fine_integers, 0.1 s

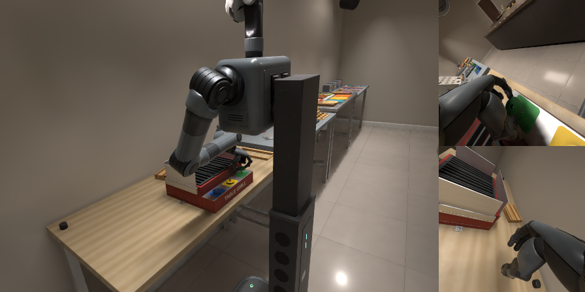R 506 -433 168, 0 0 -100, 58 81 0, 39, tips 16 19 124, 26 74 125, 6 75 125, -13 40 67. L 245 -205 101, 10 -5 -99, 39 92 -1, 21, tips 17 -20 108, 26 -71 109, 6 -45 65, -13 -42 58. Base. Camera -381 810 656, 57 -75 -33, -81 -58 -6
50584,-43268,16832,-9578,-29877,-21,3905,1619,1907,12398,2602,7435,12489,560,7488,12473,-1310,4016,6672,24452,-20533,10080,6095,29766,-413,2119,1677,-2027,10761,2619,-7121,10895,560,-4471,6474,-1347,-4228,5832,0,0,0

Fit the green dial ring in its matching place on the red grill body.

50569,-43253,16853,-9578,-29876,-19,3960,1630,1907,12400,2564,7433,12490,560,7496,12469,-1316,4015,6683,24477,-20462,9665,5975,29886,-524,616,1774,-2418,10662,2623,-6652,10774,560,-4472,6465,-1325,-4153,5902,0,0,1
